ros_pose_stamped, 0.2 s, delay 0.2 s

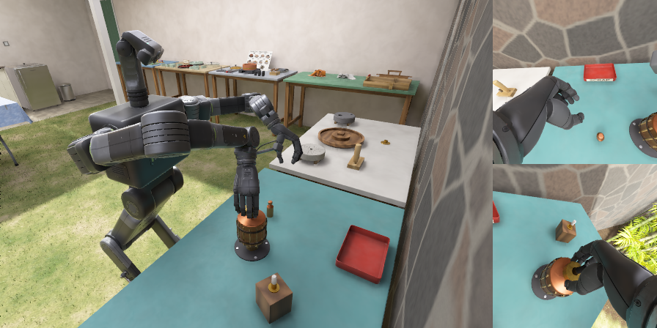R 439 -43 169, 0 0 -100, 45 -89 0, 39, tips 15 19 125, 21 73 126, 4 74 127, -12 69 122, -27 71 109. L 474 192 233, 13 -41 -90, -95 -30 0, 28, tips 15 -26 125, 21 -68 125, 4 -69 126, -12 -69 122, -27 -71 109. Base. Camera 709 -621 688, -39 78 -49, 90 43 -2
right_pose: {position: {x: 0.4394, y: -0.0427, z: 0.1694}, orientation: {x: 0.973, y: 0.232, z: 0.001, w: 0.002}}
right_gripper: {position: 0.0394}
right_thumb: {thumb_x: 0.0149, thumb_y: 0.0189, thumb_z: 0.1254}
right_index: {index_x: 0.0215, index_y: 0.0729, index_z: 0.1262}
right_middle: {middle_x: 0.0038, middle_y: 0.0736, middle_z: 0.1265}
right_ring: {ring_x: -0.0124, ring_y: 0.0686, ring_z: 0.1219}
right_little: {little_x: -0.0274, little_y: 0.0710, little_z: 0.1092}
left_pose: {position: {x: 0.4741, y: 0.1921, z: 0.2332}, orientation: {x: 0.786, y: -0.578, z: 0.177, w: 0.131}}
left_gripper: {position: 0.0276}
left_thumb: {thumb_x: 0.0150, thumb_y: -0.0258, thumb_z: 0.1247}
left_index: {index_x: 0.0211, index_y: -0.0681, index_z: 0.1253}
left_middle: {middle_x: 0.0041, middle_y: -0.0687, middle_z: 0.1257}
left_ring: {ring_x: -0.0124, ring_y: -0.0691, ring_z: 0.1217}
left_little: {little_x: -0.0272, little_y: -0.0712, little_z: 0.1090}
base: {forward: 0.0000, left: 0.0000, turn_left: 0.000}

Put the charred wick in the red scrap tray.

right_pose: {position: {x: 0.4377, y: -0.0406, z: 0.1693}, orientation: {x: 0.919, y: 0.394, z: 0.001, w: 0.003}}
right_gripper: {position: 0.0221}
right_thumb: {thumb_x: 0.0170, thumb_y: 0.0482, thumb_z: 0.1162}
right_index: {index_x: 0.0206, index_y: 0.0556, index_z: 0.1208}
right_middle: {middle_x: 0.0046, middle_y: 0.0641, middle_z: 0.1226}
right_ring: {ring_x: -0.0124, ring_y: 0.0683, ring_z: 0.1219}
right_little: {little_x: -0.0271, little_y: 0.0709, little_z: 0.1092}
left_pose: {position: {x: 0.4742, y: 0.1932, z: 0.2330}, orientation: {x: 0.786, y: -0.577, z: 0.177, w: 0.131}}
left_thumb: {thumb_x: 0.0151, thumb_y: -0.0255, thumb_z: 0.1248}
left_index: {index_x: 0.0211, index_y: -0.0683, index_z: 0.1253}
left_middle: {middle_x: 0.0039, middle_y: -0.0681, middle_z: 0.1260}
left_ring: {ring_x: -0.0124, ring_y: -0.0684, ring_z: 0.1217}
left_little: {little_x: -0.0272, little_y: -0.0711, little_z: 0.1090}
base: {forward: -0.0001, left: -0.0001, turn_left: 0.000}
